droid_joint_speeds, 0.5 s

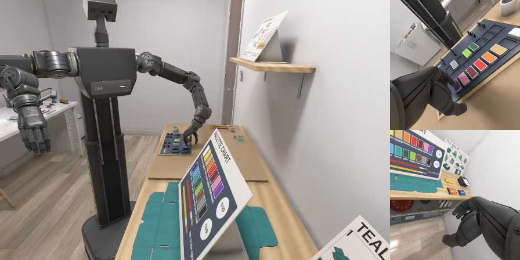R joints 119 85 -124 125 63 -57 47, 462 -341 278, 0 0 -100, 100 2 0, 47, tips 13 9 104, 18 69 105, 3 69 105, -11 69 102, -23 71 92. L joints 18 70 -49 103 90 -74 -109, 322 344 47, 12 15 -98, 62 76 19, 27, tips 13 -12 105, 13 -66 106, 6 -37 62, -8 -33 55, -18 -33 50. Torso joints 865. Base. Camera 1198 -380 563, -71 61 -36, 64 77 3

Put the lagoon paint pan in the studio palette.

[0.00, 0.01, 0.00, 0.01, 0.00, 0.00, 0.00, 0.42, 0.000, 0.000, 0.000, 0.000, 0.000, 0.000, 0.000, 0.000, 0.000, 0.000, 0.000, 0.000, 0.000, 0.000, 0.000, -0.18, 0.37, 0.17, 0.03, 0.48, 0.45, 0.38, 0.62, 0.000, 0.002, 0.000, 0.000, 0.003, 0.000, 0.000, 0.000, 0.000, 0.000, 0.000, 0.000, 0.000, 0.000, 0.000, 0.001, 0.000, 0.000, 0.000]
